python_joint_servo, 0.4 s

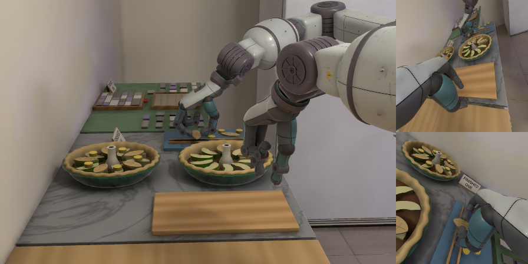R joints 145 71 -118 114 60 -56 58, 741 -380 35, 0 -1 -100, 100 -7 0, 10, tips 25 35 133, 26 77 135, 9 54 85. L joints 146 65 -104 121 104 -52 -7, 637 180 146, 0 0 -100, -49 87 0, 14, tips 21 -34 153, 23 -83 155, 8 -54 93. Torso joints 292. Camera 825 1078 513, -6 -95 -30, -100 6 0
right.servo_j([2.522, 1.238, -2.053, 1.998, 1.044, -0.975, 1.020])
right.gripper.move(0.010)
right.move_thumb(0.025, 0.035, 0.133)
right.move_index(0.026, 0.077, 0.135)
right.move_middle(0.009, 0.054, 0.085)
left.servo_j([2.542, 1.143, -1.821, 2.120, 1.807, -0.913, -0.126])
left.gripper.move(0.014)
left.move_thumb(0.021, -0.034, 0.153)
left.move_index(0.023, -0.083, 0.155)
left.move_middle(0.008, -0.054, 0.093)
torso.move(0.292)

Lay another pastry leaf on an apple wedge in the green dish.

right.servo_j([2.544, 1.209, -2.011, 2.105, 1.108, -0.986, 0.935])
right.gripper.move(0.000)
right.move_thumb(0.024, 0.037, 0.132)
right.move_index(0.027, 0.074, 0.134)
left.servo_j([2.538, 1.144, -1.823, 2.121, 1.804, -0.909, -0.127])
torso.move(0.294)
